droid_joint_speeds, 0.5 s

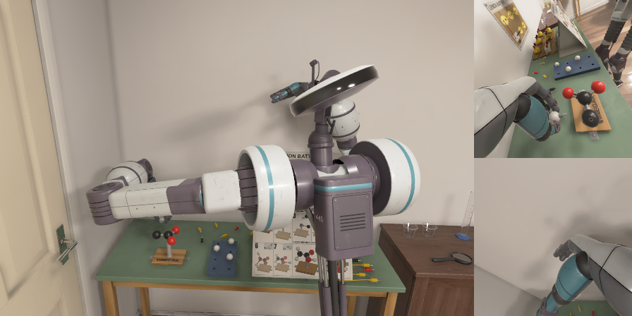R joints 80 25 -14 127 55 -100 105, 619 -55 710, 24 89 -38, 94 -31 -13, 119, tips 21 -14 152, 30 130 154, 6 130 155. L joints 78 64 -68 81 -75 80 107, 653 465 156, -9 17 -98, -6 98 18, 14, tips 22 -40 153, 35 -77 155, 9 -72 154. Torso joints 521. Base. Camera -762 471 926, 92 -24 -32, -25 -97 1

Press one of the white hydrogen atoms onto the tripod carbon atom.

[0.00, 0.00, 0.00, 0.00, 0.00, 0.00, 0.00, 0.00, 0.000, 0.000, 0.000, 0.000, 0.000, 0.000, 0.000, 0.000, 0.000, 0.07, -0.32, -0.17, -0.58, -0.12, 0.40, 0.12, 1.00, 0.000, 0.000, 0.000, 0.001, 0.002, -0.002, 0.000, 0.000, 0.000, 0.000, 0.000, 0.000, 0.000]
